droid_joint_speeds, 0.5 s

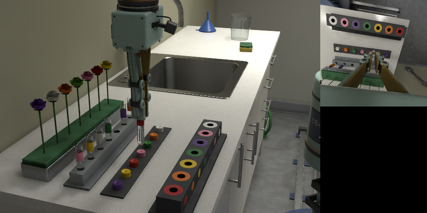R joints -12 41 81 -1 58 53, 893 179 178, 0 -1 -100, 65 76 -1, 9. Torso joints 148. Base. Camera 1194 1057 562, -35 -86 -38, -93 37 0

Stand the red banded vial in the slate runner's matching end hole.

[-0.25, 0.08, -0.15, 0.00, 0.08, 0.27, 1.00, 0.000, 0.000, 0.000, 0.000]
